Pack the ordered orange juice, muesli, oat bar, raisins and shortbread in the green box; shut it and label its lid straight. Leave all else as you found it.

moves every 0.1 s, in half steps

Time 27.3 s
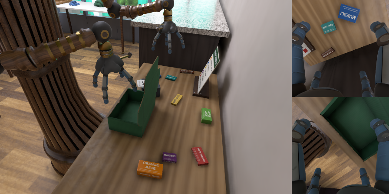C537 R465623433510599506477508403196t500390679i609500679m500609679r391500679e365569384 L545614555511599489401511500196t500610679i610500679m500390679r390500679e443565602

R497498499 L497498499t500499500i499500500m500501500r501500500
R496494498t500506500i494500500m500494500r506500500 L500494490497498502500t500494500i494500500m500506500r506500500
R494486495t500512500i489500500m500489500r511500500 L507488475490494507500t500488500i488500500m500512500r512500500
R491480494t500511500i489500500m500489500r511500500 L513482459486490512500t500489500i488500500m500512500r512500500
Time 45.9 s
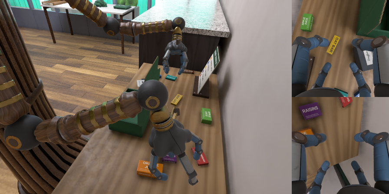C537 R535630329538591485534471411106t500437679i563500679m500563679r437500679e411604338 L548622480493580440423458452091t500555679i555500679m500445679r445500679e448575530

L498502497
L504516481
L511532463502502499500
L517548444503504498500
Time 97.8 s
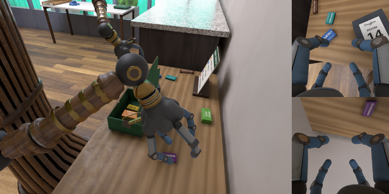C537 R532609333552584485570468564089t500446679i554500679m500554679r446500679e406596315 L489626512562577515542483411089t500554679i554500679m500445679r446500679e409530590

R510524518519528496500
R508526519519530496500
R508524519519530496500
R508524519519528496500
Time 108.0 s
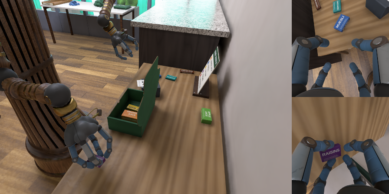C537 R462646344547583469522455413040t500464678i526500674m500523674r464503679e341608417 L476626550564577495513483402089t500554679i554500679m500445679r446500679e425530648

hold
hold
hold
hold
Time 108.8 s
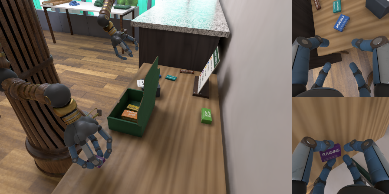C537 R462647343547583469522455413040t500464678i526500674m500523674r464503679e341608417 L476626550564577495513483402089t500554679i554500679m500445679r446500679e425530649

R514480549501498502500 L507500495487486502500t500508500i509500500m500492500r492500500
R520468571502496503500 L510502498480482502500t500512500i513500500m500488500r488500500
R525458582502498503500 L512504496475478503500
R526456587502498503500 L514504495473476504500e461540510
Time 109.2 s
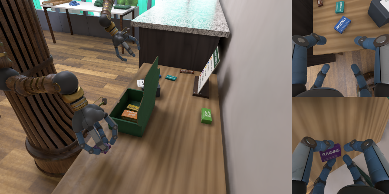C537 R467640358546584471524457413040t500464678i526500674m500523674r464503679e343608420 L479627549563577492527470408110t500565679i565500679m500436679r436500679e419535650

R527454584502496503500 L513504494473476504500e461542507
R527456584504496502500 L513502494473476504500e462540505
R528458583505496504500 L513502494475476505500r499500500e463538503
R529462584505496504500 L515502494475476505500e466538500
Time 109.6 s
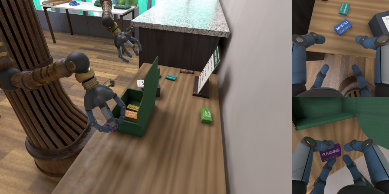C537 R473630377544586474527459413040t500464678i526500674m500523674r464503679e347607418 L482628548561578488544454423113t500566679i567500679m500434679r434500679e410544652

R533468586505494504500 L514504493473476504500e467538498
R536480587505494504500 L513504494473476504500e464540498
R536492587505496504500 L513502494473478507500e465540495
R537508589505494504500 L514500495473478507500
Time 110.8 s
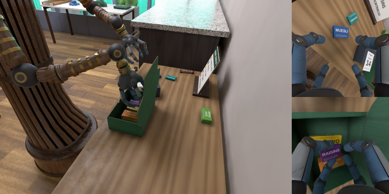C537 R497646433538592487541471414040t500464678i526500674m500523674r464503679e371599415 L493631544558577475579439496113t500566679i567500679m500434679r433500679e389569645

R504550512 L513502494475476510500
R500540500 L513502494475476510500
R498528497t500506497r507496497 L513502494475476510500
Rt500502499r502498499 L513502494476478512500e485534471
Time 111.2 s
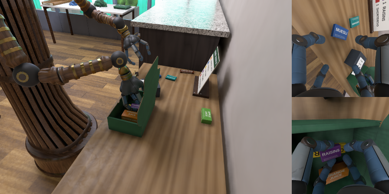C537 R498655434538592489543472414039t500464678i526500674m500523674r464504679e370600417 L496632543557577470582448523113t500566679i567500679m500434679r433500679e385576640

R498500497t500499500i501500500m500501500r500499500 L514502495478478510500
R502498496t500497501i502500500m500502500r499498500 L513502494476476512500
R502496496t500497500i503500500m500503500r498499500 L514502493476476512500
R501496497t500497500i503500500m500503500r498499500 L513502494478476513500
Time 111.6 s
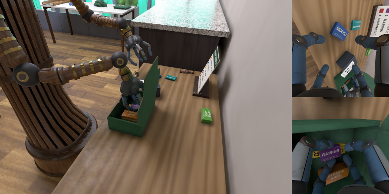C537 R498655434538592489543473414044t500461678i527500674m500524674r461504679e371600417 L500633542555576466580462546113t500566679i567500679m500434679r433500679e382583633

Rt500494500i508500501m500509501r495498500 L513500494478476513500
Rt500490500i514500503m500517503r491497499 L513502494478476513500e493532461
Rt500493501i515500504m500518504r493497500 L514502495478476513500
Rt500497500i512500503m500514503 L513502494478476513500
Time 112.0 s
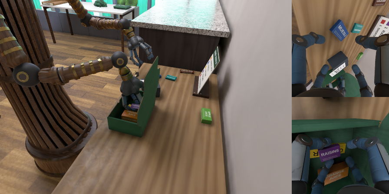C537 R499654434538592489543472414063t500454678i537500676m500536676r456502679e371600417 L503634540553576463574479563113t500566679i567500679m500434679r433500679e380590626

Ri507500502 L513502494479476515500
Rt500501500 L513502494479476515500
Ri502500501m500502501 L513502494479476515500
L513502494480476516500
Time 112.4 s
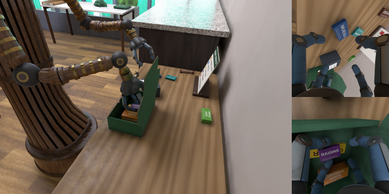C537 R499654434538592489543472414074t500453679i546500679m500546678r453501679e371600417 L507635539551576459560502580113t500566679i567500679m500434679r433500679e380595618

L514502495481476515500e506524457
L513502494480476516500
L513502494480476516500
L513502494481476515500
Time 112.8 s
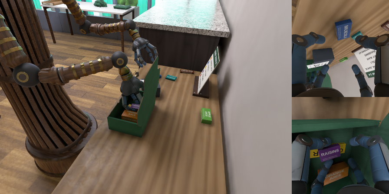C537 R499654434538592489543472414075t500453679i547500679m500547679r453501679e371600417 L510636538549576457545520587113t500566679i567500679m500434679r433500679e381599609

L514502493480476516500
L514502493481476518500
L513502494481476518500
L513502494481476518500
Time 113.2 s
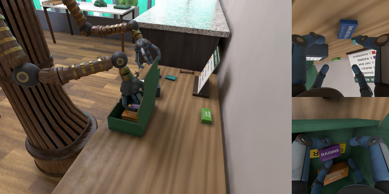C537 R499654434538592489543472414075t500453679i547500679m500547679r453501679e371600417 L514637537546575454521541589113t500566679i567500679m500434679r433500679e384602603

L513500494483476517500
L511502492483476517500
L511502492481476518500
L513502494482476520500
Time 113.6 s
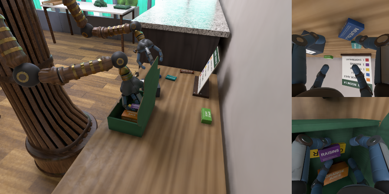C537 R499654434538592489543472414075t500453679i547500679m500547679r453501679e371600417 L517638535544575451498556583113t500566679i567500679m500434679r433500679e387602598

L513502494484476519500
L513502494484476519500
L511502492482476520500
L511502492483476521500
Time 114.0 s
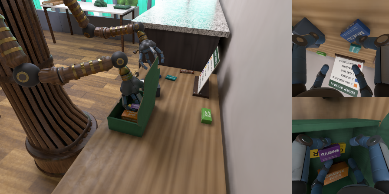C537 R499654434538592489543472414075t500453679i547500679m500547679r453501679e371600417 L520639534542575449476563574113t500566679i567500679m500434679r433500679e391602596

L513500494485476520500
L511502495485476520500
L510502493485476520500
L510502493485476520500
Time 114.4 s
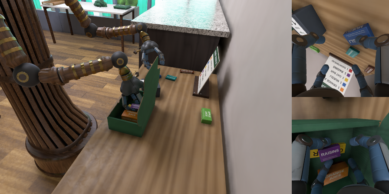C537 R499654434538592489543472414075t500453679i547500679m500547679r453501679e371600417 L524640532538576447450565557113t500566679i567500679m500434679r433500679e396601595

L510502493485476520500
L508502494485476520500
L507502493485476520500
L505502494485476520500
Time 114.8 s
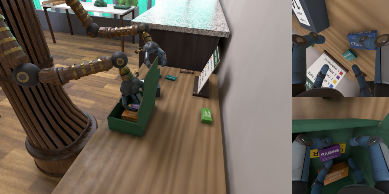C537 R499654434538592489543472414075t500453679i547500679m500547679r453501679e371600417 L526641531536575445430561537113t500566679i567500679m500434679r433500679e400600594

L507500495485478520500e519490504
L505500497486478522500
L502500499488478521500
L499500498489484515500
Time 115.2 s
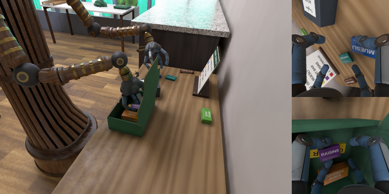C537 R499654434538592489543472414075t500453679i547500679m500547679r453501679e371600417 L528641530533575443415551517113t500566679i567500679m500434679r433500679e402599594

L499500498491490508500
L499498498498494504500
hold
hold
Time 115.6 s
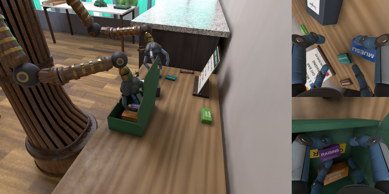C537 R499654434538592489543472414075t500453679i547500679m500547679r453501679e371600417 L528642530533575442412547511113t500566679i567500679m500434679r433500679e403599593

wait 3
R498498497
hold
hold
R496498498
hold
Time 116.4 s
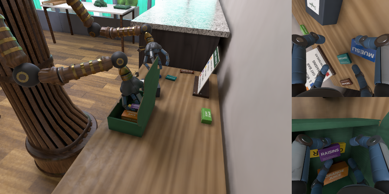C537 R498654434538592489543472414075t500453679i547500679m500547679r453500679e371600417 L528642530533575442413547511113t500566679i567500679m500434679r433500679e403599593

R496494498r500499500 L497500499t500498500i497500500m500502500r503500500
R497474495499500498500 L497514499t500497500i496500500m500505500r504500500
R492452489499502498500 L497530499t500498500i498500500m500502500r502500500
R483438473501504497500e494498485 L497536499t500497500i496500500m500504500r504500500
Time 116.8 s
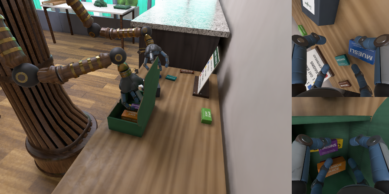C537 R497647432539591489542472414075t500453679i547500679m500547679r453499679e370600416 L528646530533575442412547511108t500564679i564500679m500437679r436500679e402599592

R475436454501506494500r500501500 L498534501t500497500m500502500
R467442435503508493500 L497532499t500497499i495500499m500505499r504500499
R460452425504510495500 L496528501t500498500i498500500m500502500r502500500
R456462416505510494500 L496520501t500493500i494500500m500507500r506500500
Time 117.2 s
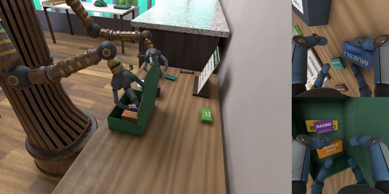C537 R490635417543590488535472411075t500453679i547500679m500547679r453500679e362603415 L528654531533574442413547511101t500561679i560500678m500440679r440500678e402600591

R456470412505510494500e457512498 L496512501t500488500i489500500m500511500r511500500
R454478410504510492500e461510500 L496506501500500500500t500488500i488500500m500512500r512500500
R454484410503510493500 L497502502t500499500i498500500m500502500r502500500
R456488409501510494500 L497500502t500498499i497500499m500503499r504501499
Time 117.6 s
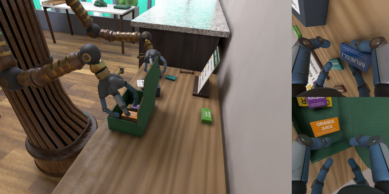C537 R482631399546588488527473408075t500453679i547500679m500547679r453500679e352606417 L527655531533574442413547511081t500551679i550500679m500450679r448498679e401600591

R461492408500508493500 L495500503t500495498i494500498m500506498r509502498
R465498405497506492500 L495502503t500493498i491500497m500509497r511502497
R472504403493506493500 L497502502t500491498i490500498m500510498r512503497
R484510404487502495500e487498482 Lr512504497
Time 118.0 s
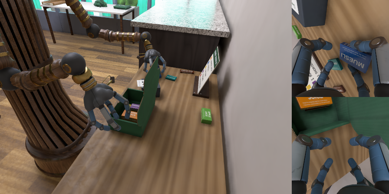C537 R474630375551584483521469407075t500453679i547500679m500547679r453500679e346607419 L527656532533574442412547511070t500548678i542500676m500459676r450496678e401600590

R499516403483498497500 L498496501r511506497
R514522405479496498500 L500484500
R529528412476492500500 L500470500
R539528417475492503500 L498458501t500493498r510508498e506494513
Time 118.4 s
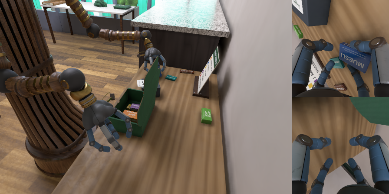C537 R479636354552581472525454415075t500453679i547500679m500547679r453500679e347605411 L527652532533575442413547511068t500548678i539500676m500461676r451496678e401600591

R546526419477492502500 L497452499e507492514
R547524421480492502500 L497458499
R541518423484492501500 L497468499
R530510438488496501500 L498480501
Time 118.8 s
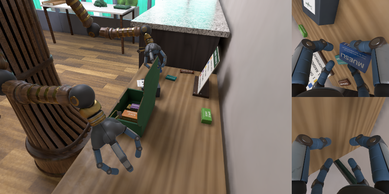C537 R489642336552578465531444423075t500453679i547500679m500547679r453500679e354599399 L527644532533575442413547511068t500548678i539500676m500461676r451496678e401599593

R518504456 Lr511509497
R508498480
R502496496499498498500
hold
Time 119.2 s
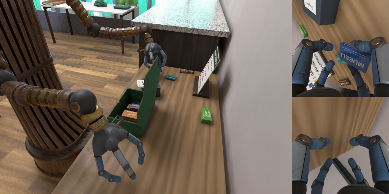C537 R491642332553577464531443424075t500453679i547500679m500547679r453500679e356596395 L527643532533575442413547511068t500549678i539500676m500461676r451496678e401599593

hold
R498498501
hold
L497498499
R498498504
hold
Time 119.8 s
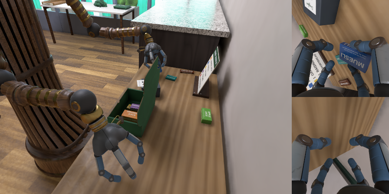C537 R491642332553577464531443424075t500453679i547500679m500547679r453500679e356596395 L527643532533575442413547511068t500549678i539500676m500461676r451497678e401599593

hold
hold
L491490477500498500500
L482480449500496500500
L473468429502492499500
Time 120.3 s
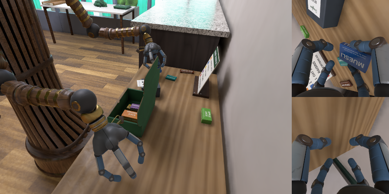C537 R491642332553577464531442424075t500453679i547500679m500547679r453500679e356596395 L525641526534575442412547510068t500549678i539500676m500461676r451497678e400601590

L467458418502488499500
L466452412503486501500e491510470
L467452414503484501500e498508472
Re503494491 L466456416502484499500e497508468
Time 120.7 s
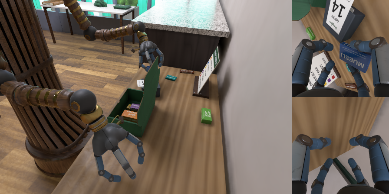C537 R491642332553577464531443424075t500453679i547500679m500547679r453500679e356596395 L519633510539576447412547503068t500549678i539500676m500461676r451497678e397604583

L465458415502482499500e500506466
L464460410502480499500e505504465
L463466409502478499500e509502464
L463474409502478499500e518498466
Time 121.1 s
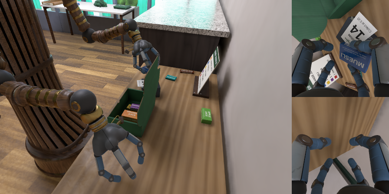C537 R491642332553577464531443424075t500453679i547500679m500547679r453500679e356596394 L511623488547577456413547488068t500549678i539500676m500461676r451497678e397605574

L464482406501478497500e525494466
L465492405499478498500e531492464
L465500405500478500500e538488459
L468508405500480500500e541484457
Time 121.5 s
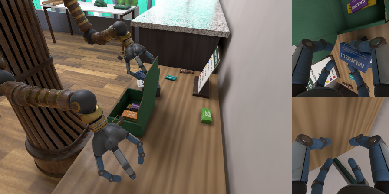C537 R491642332553577464531443424075t500453679i547500679m500547679r453500679e356596394 L504622466554577466416548474068t500549678i539500676m500461676r451497678e404603566

L469512407497482499500e543482453
L472518410498484501500
L473522412498486501500
L474526411497486502500
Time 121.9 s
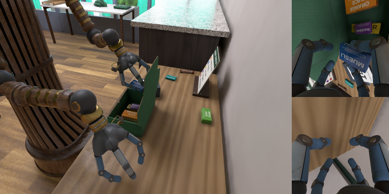C537 R491642332553577464531443424075t500453679i547500679m500547679r453500679e356596394 L498626445558577473420547463068t500549678i539500676m500461676r451497678e413599554

L476530409497486502500e541470433
L476532409498486501500e539464427
L478532413498486501500e530464421
L480530422498488501500e521466425
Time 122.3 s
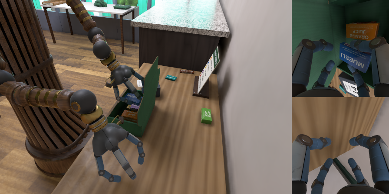C537 R491642332553577464531443424075t500453679i547500679m500547679r453500679e356596394 L494633424560577480425546453068t500549678i539500676m500461676r451497678e420592537

L483528437497490502500
L489532459497494502500
L494538480498496501500
L498534497
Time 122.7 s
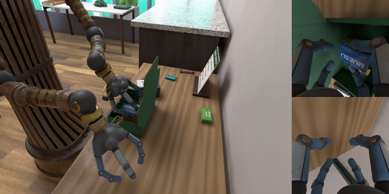C537 R491642332553577464531443424075t500453679i547500679m500547679r453500679e356596394 L491641413561578483428545447068t500549678i539500676m500461676r451497678e421588526

L501526504t500495499r508504498
L503512505t500498500r503502500
L502500503t500501500i501500500m500499500r499500500
L502494503t500502500i502500500m500498500r499501500
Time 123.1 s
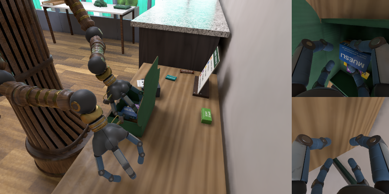C537 R491642332553577464531443424075t500453679i547500679m500547679r453500679e356596394 L491644413560578483428544447068t500549679i539500676m500461676r450496679e420588526

L504492502t500502500i503500500m500497500r498501500
Lt500502500i503500500m500497500r498501500
Lt500505500i508500501m500492501r495501500
L497496502t500511500i515500502m500484502r490503500
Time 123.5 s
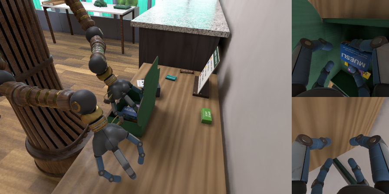C537 R491642332553577464531443424075t500453679i547500679m500547679r453500679e356596394 L492644413560578483427544447076t500553679i543500676m500457676r446496679e421588526

Lt500508500i515500502m500485502r492503500
Lt500503500i511500502m500489502r496502500
Li506500501m500494501r500501500
L501498504i503500501r501501500
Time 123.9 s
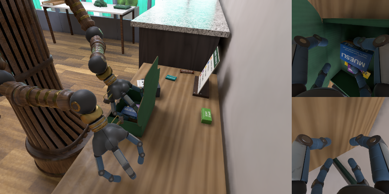C537 R491642332553577464531443424075t500453679i547500679m500547679r453500679e356596394 L492644413560578483427544447098t500560679i558500678m500442678r439499679e421588526

hold
hold
hold
L495478511496500501500
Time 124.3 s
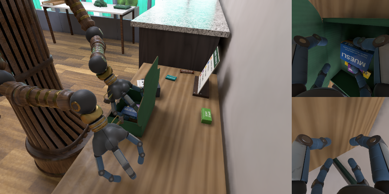C537 R491642332553577464531443424075t500453679i547500679m500547679r453500679e356596394 L492643413560578482427544447099t500560679i559500679m500441678r440500679e421588526

L490460521492502503500
L484452540490502507500e494520548
L477448555487502506500e484528557
L474446564489504505500e471532559
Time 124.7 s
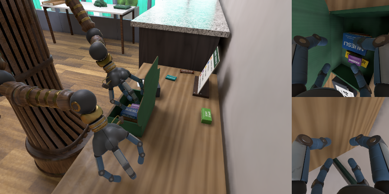C537 R491642332553577464531443424075t500453679i547500679m500547679r453500679e356596394 L488632422557578474425536445099t500560679i559500679m500441678r440500679e417593537

L472446568492504506500e464532554
L473448570495502503500e464528547
L475452566497502502500e464524540
L479462551497502502500e472516527
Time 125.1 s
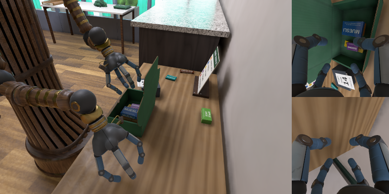C537 R491642332553577464531443424075t500453679i547500679m500547679r453500679e356596394 L483621436554578469422532446099t500560679i559500679m500441678r440500679e408601548

L486476536
L492488520
hold
L498498501500500500500
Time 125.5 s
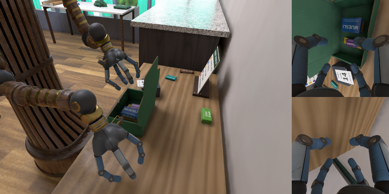C537 R491642332553577464531443424075t500453679i547500679m500547679r453500679e356596394 L481619440553578468422531446099t500560679i559500679m500441678r440500679e405602551

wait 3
R498496504
hold
hold
R499496503 B499499500
B492494499
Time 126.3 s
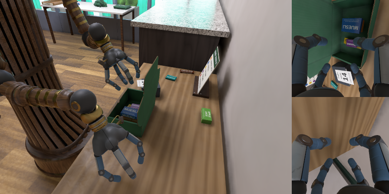C537 R491642332553577464531443424075t500453679i547500679m500547679r453500679e356596394 L481619439553578468422531446099t500560679i559500679m500441678r440500679e405602551

B480486498
B470480497
B467478496
B473482497
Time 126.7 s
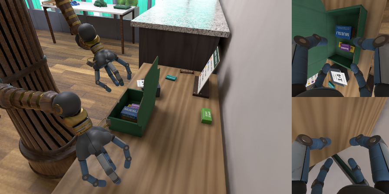C537 R476641326553577463531442424075t500453679i547500679m500547679r453500679e341596390 L467618434553578468421531447099t500560679i559500679m500441678r440500679e392602546

B487491499
hold
hold
hold
